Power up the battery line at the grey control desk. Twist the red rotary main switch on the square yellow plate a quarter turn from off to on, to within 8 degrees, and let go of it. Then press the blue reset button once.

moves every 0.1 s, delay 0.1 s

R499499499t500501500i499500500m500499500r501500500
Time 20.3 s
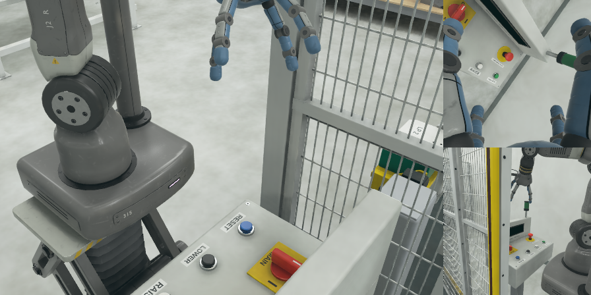C537 R511563377514579440435462435126t500427623i572500623m500572623r428500623e437531421

R499506498499495503500t500512500i488500500m500488500r512500500
R498516497498488507500
R498526496497481512500t500510499i490500499m500490499r510500499
R498534496497475515500t500507499i490500499m500490499r510500499
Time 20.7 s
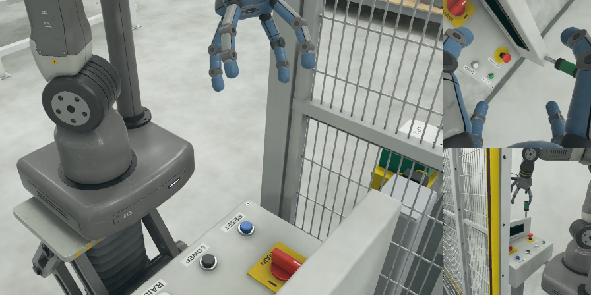C537 R512568376515578440446455428109t500438623i561500624m500561624r439500624e436531421

R499538498497472517500t500506500i489500500m500489500r511500500
R499540500496471517500t500505500i488500500m500488500r512500500
R500540502497471517500t500506500i495500500m500495500r505500500
R500540505497471517500t500507500i495500500m500495500r505500500
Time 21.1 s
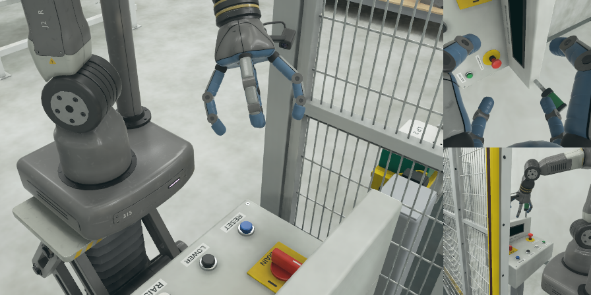C537 R512586375520579442494442419090t500446623i549500623m500549623r451500623e434531421

R500540508497471517500i499500500m500499500r501500500
R500541510498471517500t500506500i484500498m500484498r516500498
R500541512498471517500t500502500i499500500m500499500r501500500
R499540515498471517500t500501500i498500500m500498500r502500500
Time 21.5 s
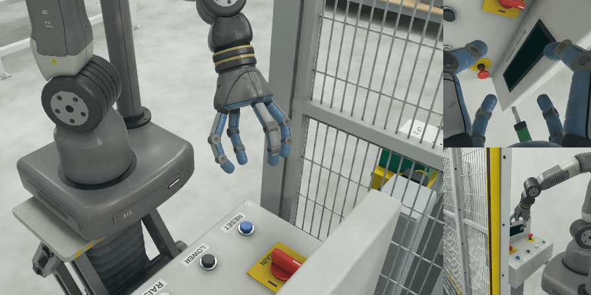C537 R513605379523582448544444430074t500453623i541500623m500541623r459500623e437531421

R499539517499471516500t500501500i506500501m500506501r494500501
R500539519499471516500t500501500
R500535519500474514500i503500500m500503500r497500500
R499525515500481510500
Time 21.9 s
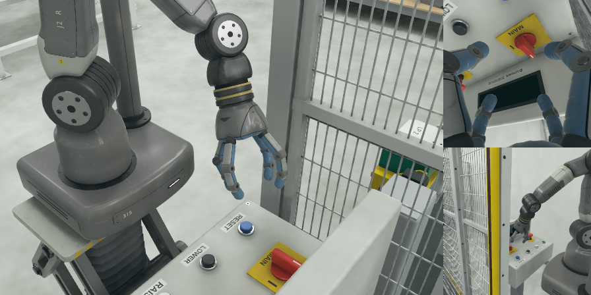C537 R513623388523586455582458461077t500454623i545500623m500545623r455500623e446531420

R499514509500488506500
hold
R498500500
hold
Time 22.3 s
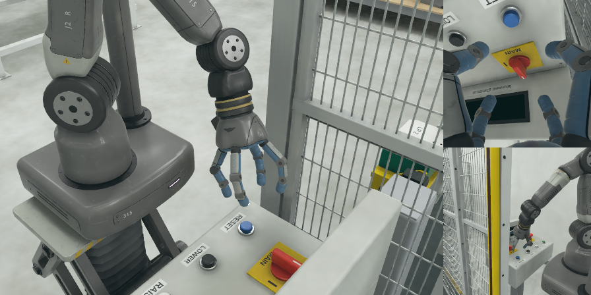C537 R513629391522588458590465474078t500454623i546500623m500546623r454500623e451532419

hold
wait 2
R499498499
hold
hold
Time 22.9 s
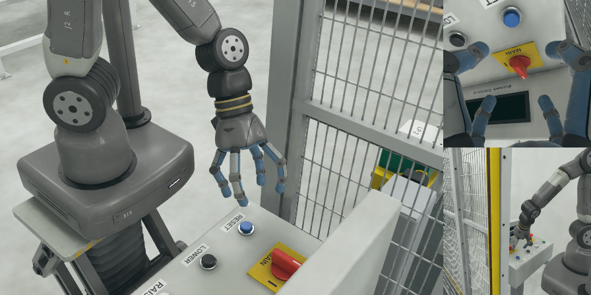C537 R513629391522588459590465474078t500454623i546500623m500546623r454500623e451532419

R499499498501499501500t500501500i499500500m500499500r501500500
R504502489505496504500t500512500i488500500m500488500r512500500
R510505479508492507500
R514506474510490507500t500512500i488500500m500488500r512500500
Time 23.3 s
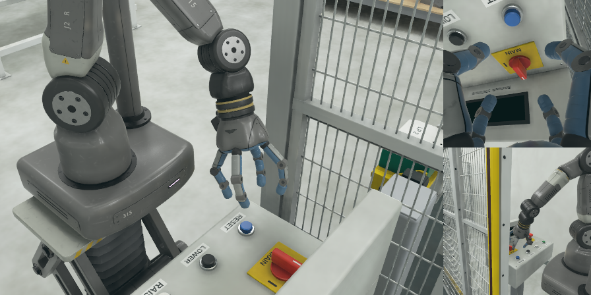C537 R514629389521590462592468475072t500458623i543500623m500543623r457500623e452532418

R513507475510490507500t500504499i494500499m500494499r506500499
R512508476510489508500t500515495i479500493m500479493r521500493
R511509478510489508500t500504499i494500499m500494499r506500499
R510511480509489507500t500514496i480500493m500480493r520500493
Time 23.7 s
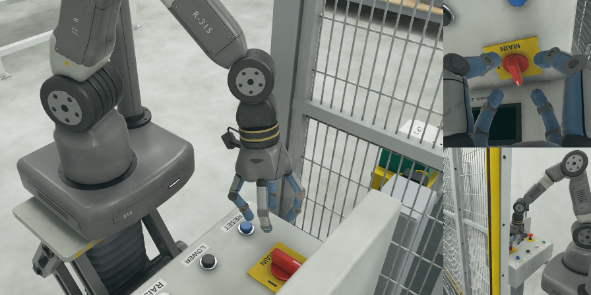C537 R520633379514597479598483486044t500471622i529500622m500529622r471500622e463535411

R509513482509489507500t500495503i506500503m500506503r493500503
R508516484510489508500i508500503m500508503r492500503
R506517487509490507500
R504516491506494504500
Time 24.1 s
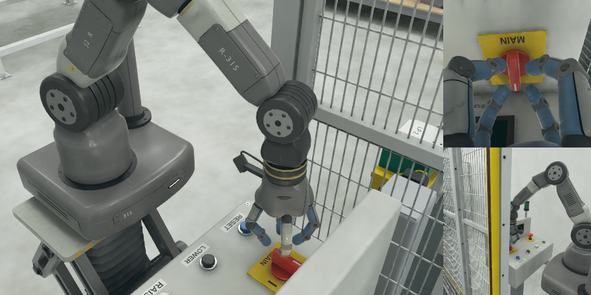C537 R524639371503600495600497501037t500473623i524500622m500524622r476500622e474543401

R501513495
R499509498
R499506500
R499503500
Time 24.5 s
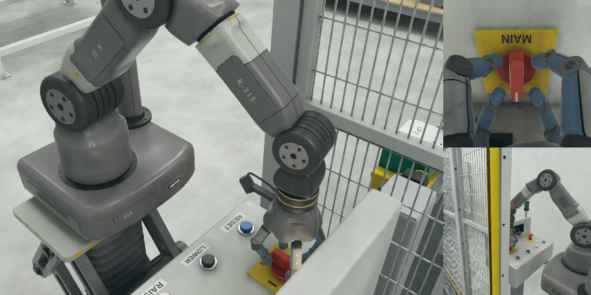C537 R526646368499600501600501506045t500471624i529500623m500529623r471500623e479548397

hold
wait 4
R498498500
hold
R498499501
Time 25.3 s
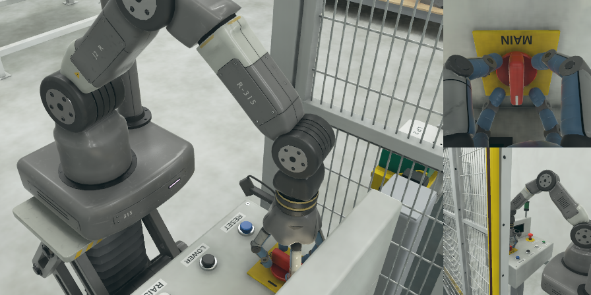C537 R526647368500600501600500506045t500471624i529500623m500529623r471500623e480548396

hold
hold
Rt500507499i495500500m500495500r505500500
Rt500513499i489500500m500489500r511500500
R499498499t500513500i488500500m500488500r512500500
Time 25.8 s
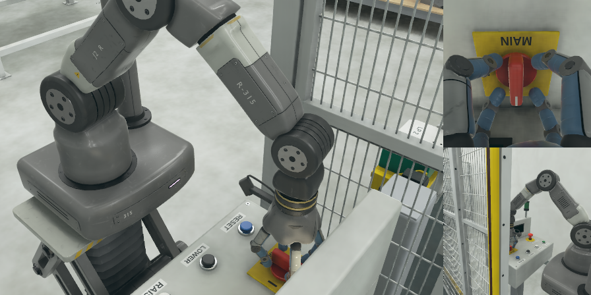C537 R526647369500600501600500506043t500472623i528500623m500528623r472500623e480548397

Rt500503499i495500498m500495498r505500498
Rt500511494i482500491m500482491r518500491
Rt500521486i471500480m500471480r529500480
Rt500519488i474500483m500474483r526500483
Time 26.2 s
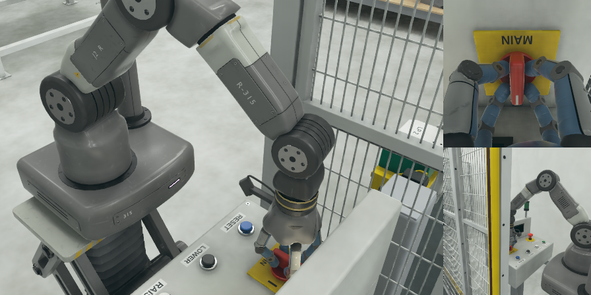C537 R526647368500600501600500506021t500483622i517500621m500517621r483500621e480548396

Rr526500483
R499498500t500518489i474500483m500474483r526500482
Ri474500482m500474482r527500481
Rt500519488i473500481m500473481r528500480
R499499500i472500480m500472480
R499499500500502500500t500520487i472500479m500472479r529500478
R499499500499514500500i471500479m500471479r530500478
R499499500499528500500t500522485i470500476m500469476r532500475
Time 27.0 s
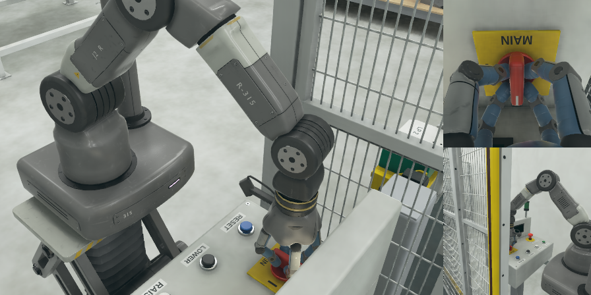C537 R526647368500600501600500505018t500485621i515500620m500515621r484500621e480548396

R499499499500540501500t500524483i467500472m500466472r534500471
R499499499500549501500r535500471
R499499500499552501500
R499499500499552501500
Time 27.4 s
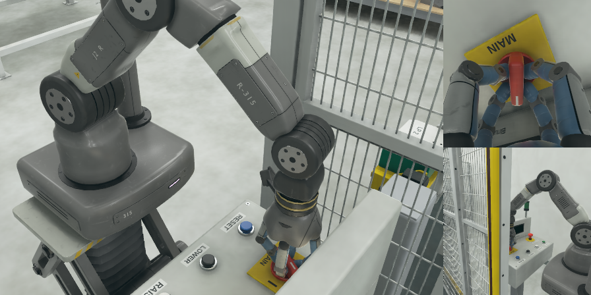C537 R526647368500600500587500450018t500485621i515500620m500515621r484500621e480548396

R499499500500551501500
R499499500500548501500
R499499500500538501500
R499499500500525501500
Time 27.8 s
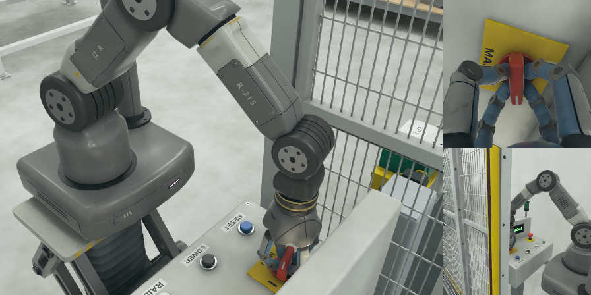C537 R526647368499600500528501404017t500485621i515500620m500515621r484500621e480548396

R499499500500513500500
hold
hold
Rt500519488i473500480m500472480r528500479
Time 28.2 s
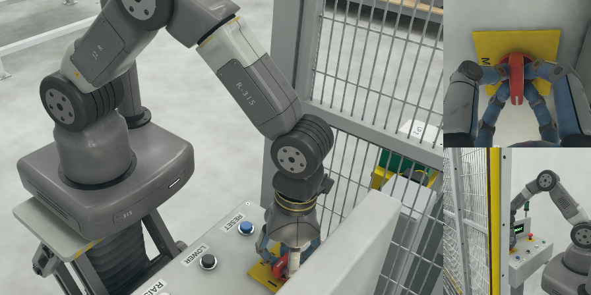C537 R526647368500600500504500400017t500485621i515500620m500515621r484500621e480548396

Rt500507497i490500495m500489495r511500495
R499498500t500499500i501500500m500501500r499500500
Rt500497500i503500500m500503500r497500500
Rt500495500i505500500m500505500r495500500
Rt500490501i510500501m500510501r490500501
R499499500t500489501i511500502m500511502r488500501
Rt500493501i508500502m500507501r492500501
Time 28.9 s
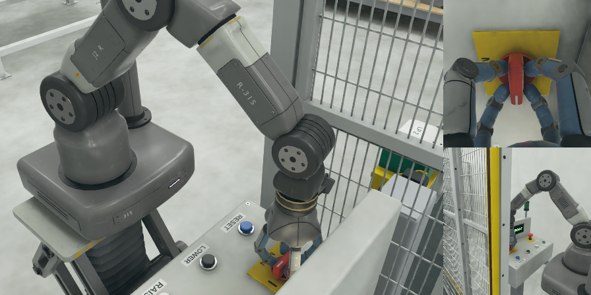C537 R526647368500600501504501400030t500478622i521500621m500521621r479500622e480548396

Rt500498501m500503501r497500501
R498498500m500501501
R498497500
R499493500
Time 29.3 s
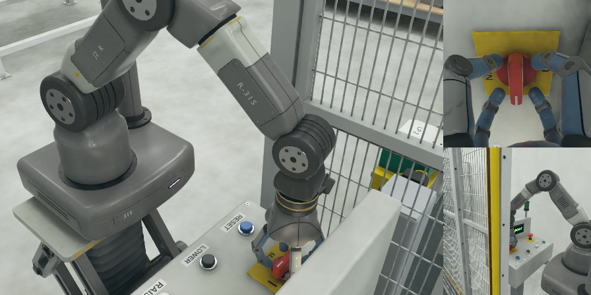C537 R526647368499600501504501400043t500471623i528500623m500528623r471500623e480548396

R499488500
R498483501
R496480503500501499500
R493482508503505495500
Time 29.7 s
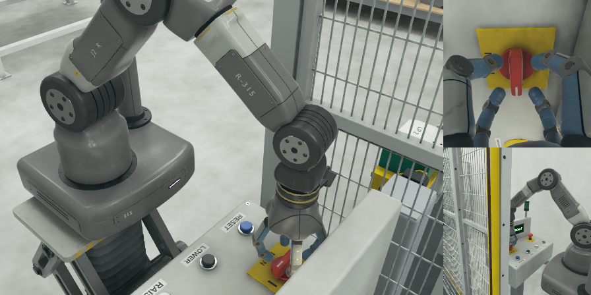C537 R526642368500600501504501400043t500472623i528500623m500528623r471500623e478546397

R490486512507509491500
R485491518508510488500
R482496523508511488500
R480500526509511488500
